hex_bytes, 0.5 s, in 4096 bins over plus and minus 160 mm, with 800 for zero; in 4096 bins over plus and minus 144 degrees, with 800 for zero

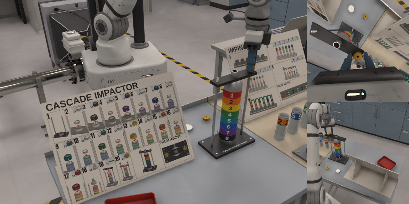R 299 399 896, 0 100 0, 40 0 92, 37. Base. Camera 683, -2 51 86, 100 3 0

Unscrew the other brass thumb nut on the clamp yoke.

7FE8017F98008007FDFFF800800800
